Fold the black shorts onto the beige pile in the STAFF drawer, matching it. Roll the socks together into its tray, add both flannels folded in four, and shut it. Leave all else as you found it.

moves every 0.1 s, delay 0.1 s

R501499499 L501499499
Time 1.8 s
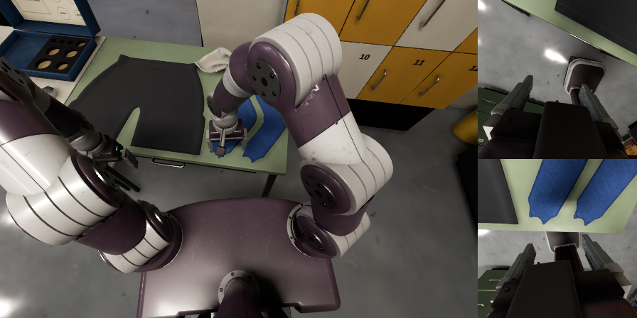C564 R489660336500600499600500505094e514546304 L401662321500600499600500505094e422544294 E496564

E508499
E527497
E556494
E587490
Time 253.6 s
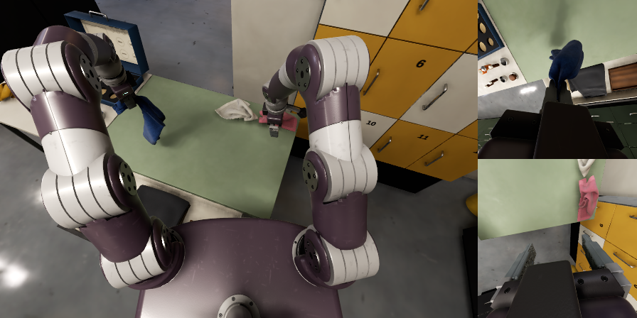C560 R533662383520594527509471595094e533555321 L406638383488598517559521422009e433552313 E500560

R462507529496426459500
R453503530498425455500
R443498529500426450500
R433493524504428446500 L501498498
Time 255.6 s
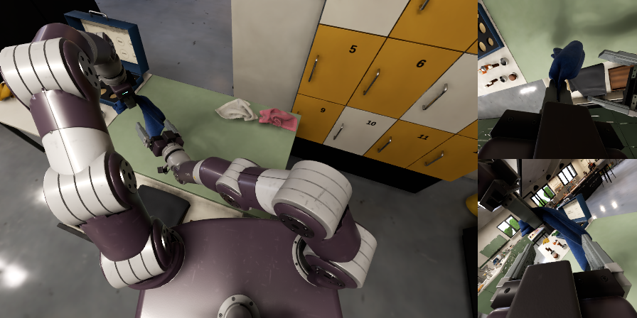C560 R422648371440499580569550552094e500604294 L406637383488598516559520422009e434551313 E500560

hold
hold
hold
R502498499
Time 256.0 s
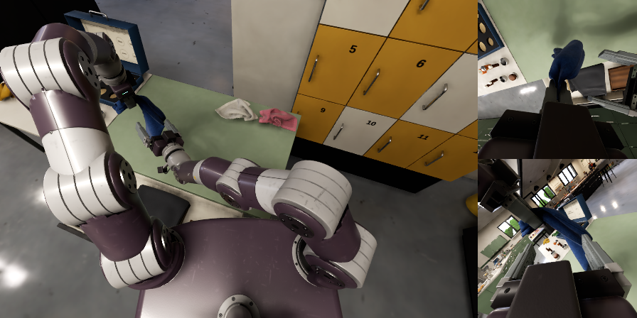C560 R422648371440498580569551552094e500604294 L406637383488598516559520422009e434551313 E500560

R503498499
hold
hold
hold
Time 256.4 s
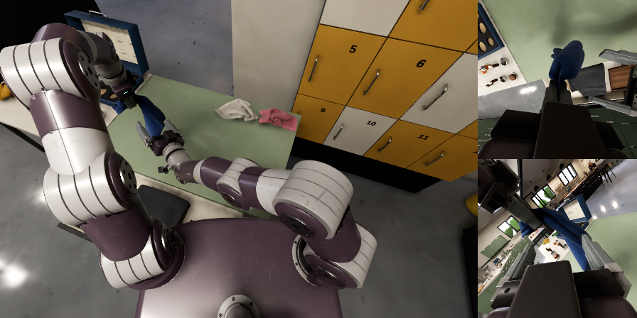C560 R423648371440498580569551552094e500604294 L406637383488598516559520422009e434551313 E500560

L500488500503501502500
L500478500506501504500
L501474499506500505500
L500474499506500505500
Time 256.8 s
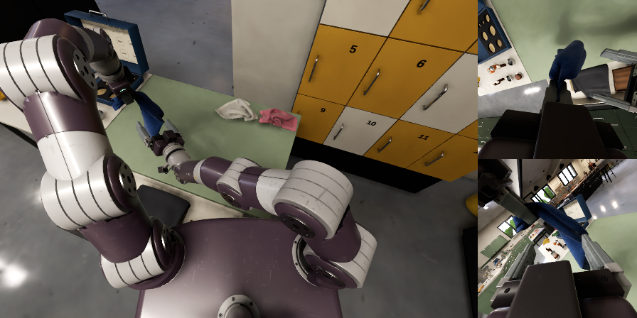C560 R423648371440498580569551552094e500604294 L406631383485596522557527423009e435548310 E500560

L500475500506500505500
L500475501506500505500
L499475501506500505500
L499474500506500505500
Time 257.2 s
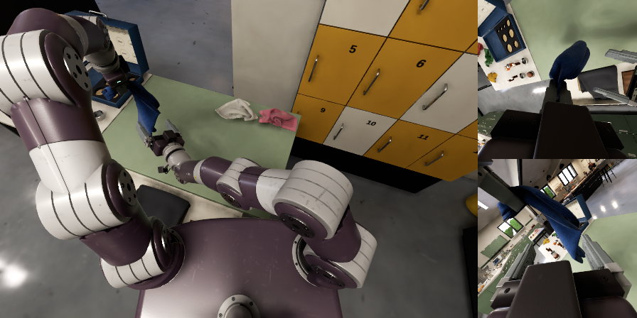C560 R423648371440498580569551552094e500604294 L405620384478593531555538426009e438543304 E500560

L500474500506499504500
L500474500506499504500
L500474500506500505500
L500474500506500505500
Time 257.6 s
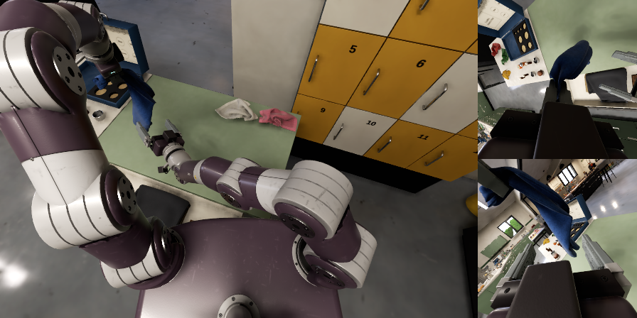C560 R423648371440498580569551552094e500604294 L404610385472588539553548430008e440540299 E500560

L500474500506500505500
L500474500506500505500
L500474500507500505500
L500474500507500505500
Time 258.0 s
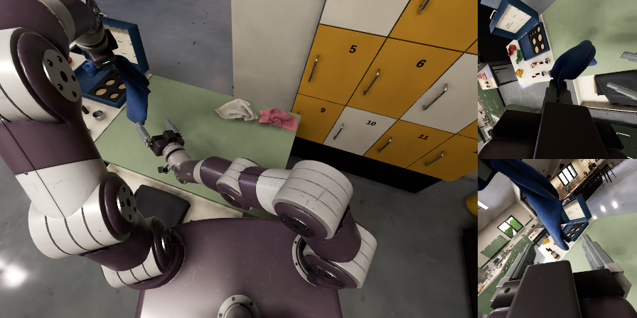C560 R423648371440498580569551552094e500604294 L404598386466582547549558435008e442537293 E500560

L500474500506500505500
L500474500506500505500
L500474500506500505500
L500474500506500504500
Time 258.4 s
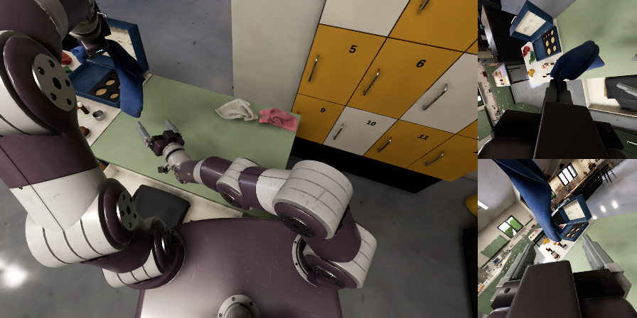C560 R423648371440498580569551552094e500604295 L403587386460574554544567441008e444535288 E500560

L500474500506500504500
L500474499506500505500
L500473499507500505500
L500473500507500505500
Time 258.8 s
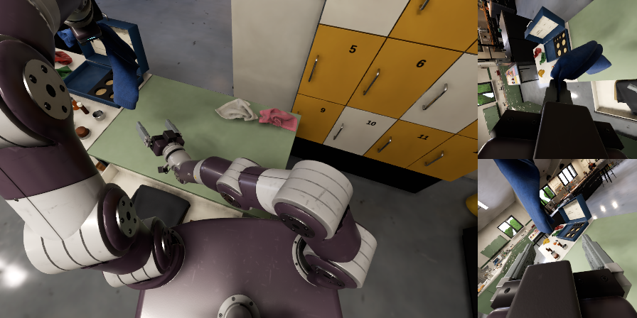C560 R423648371440498580569551552094e500604295 L403576387456566560539575447008e445533284 E500560

L500474500506500505500
L501475499506499505500
L501484499
hold
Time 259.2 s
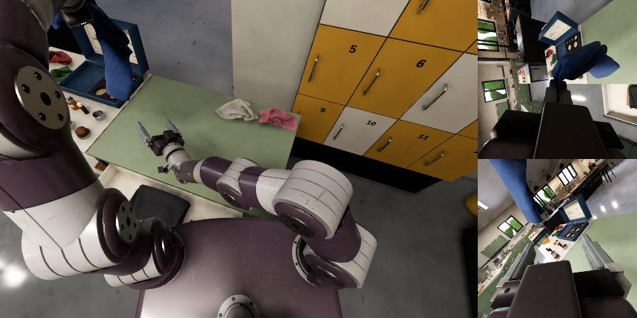C560 R423648372440498580569551552094e500604295 L402566387451558566535582454008e446532281 E500560

hold
hold
hold
hold
hold
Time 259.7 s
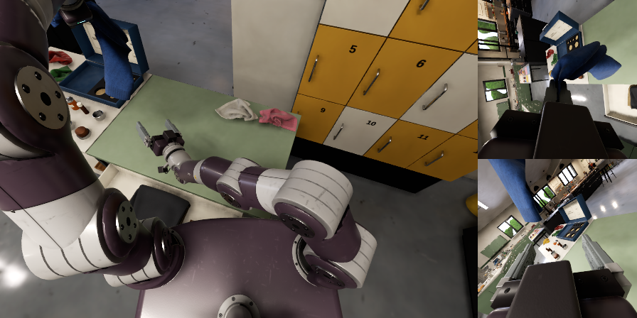C560 R423648372440498580569551552094e500604295 L402566387451558565535582454008e446532281 E500560

hold
hold
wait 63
L508497493501505500500
L514496487501510500500
